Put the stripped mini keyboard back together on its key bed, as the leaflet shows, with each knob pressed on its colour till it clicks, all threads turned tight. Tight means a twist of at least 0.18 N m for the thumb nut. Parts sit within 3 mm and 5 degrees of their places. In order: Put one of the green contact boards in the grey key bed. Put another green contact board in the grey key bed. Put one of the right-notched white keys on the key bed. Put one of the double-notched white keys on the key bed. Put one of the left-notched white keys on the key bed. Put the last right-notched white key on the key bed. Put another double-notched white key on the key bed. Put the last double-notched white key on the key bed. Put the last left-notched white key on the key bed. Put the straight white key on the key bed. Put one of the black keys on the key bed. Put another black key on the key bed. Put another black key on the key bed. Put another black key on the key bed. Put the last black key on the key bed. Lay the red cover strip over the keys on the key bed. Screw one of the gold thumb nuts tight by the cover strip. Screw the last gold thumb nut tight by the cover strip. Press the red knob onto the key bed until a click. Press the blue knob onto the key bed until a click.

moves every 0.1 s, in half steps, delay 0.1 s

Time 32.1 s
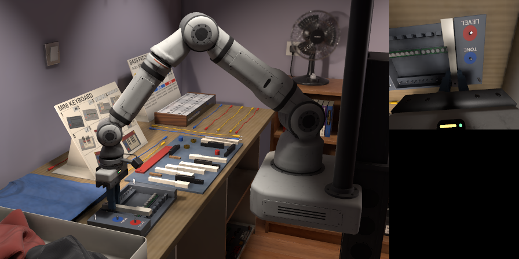C518 R441670567501600501467501405015e502542577

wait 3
R501504503
R501508504
R499508502
R498506499
R501506498
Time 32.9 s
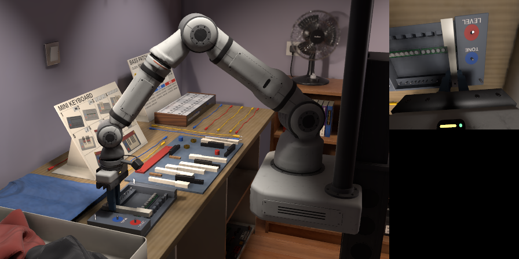C518 R440672567501600501467501405015e501543577

R500506500
R500508500
R500508500
R500506500
hold
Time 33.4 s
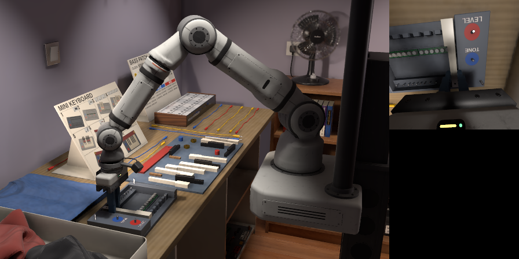C518 R440674567501600501467501405015e500544577

hold
R500502500500500500510
R500502500500500500504
hold
hold
hold
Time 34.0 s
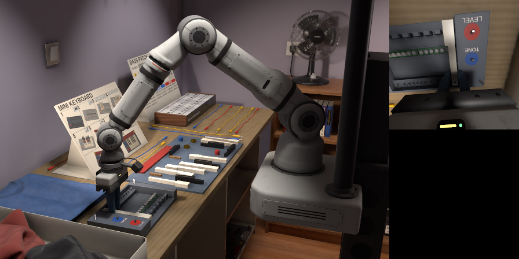C518 R440674567501600500467501405019e500544577

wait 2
R502490501
R502476501
R503458503
R505450510
R514456532
